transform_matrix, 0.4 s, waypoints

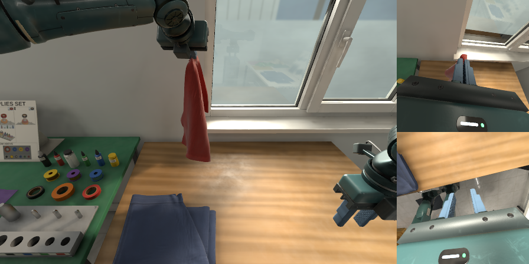R 320 -330 1042, -1 -1 -100, 0 -100 1, 36. L 651 21 1317, 83 -17 -54, -19 -98 1, 3. Base. Head 0 34. Camera 118 1 1411, 82 0 -57, 0 -100 0
right matrix: 1.000 -0.004 -0.006 0.320 -0.004 -1.000 -0.009 -0.330 -0.006 0.009 -1.000 1.042; gripper: 0.036
left matrix: 0.530 -0.194 0.825 0.651 -0.099 -0.981 -0.168 0.021 0.842 0.008 -0.539 1.317; gripper: 0.003
base: 0.000 0.000 0.000
head: 0.002 0.601

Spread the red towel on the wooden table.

right matrix: 1.000 -0.007 -0.007 0.320 -0.007 -1.000 0.000 -0.331 -0.007 0.000 -1.000 1.041
left matrix: 0.529 -0.196 0.826 0.650 -0.101 -0.981 -0.168 0.020 0.842 0.005 -0.539 1.317; gripper: 0.000
base: 0.000 -0.021 0.000
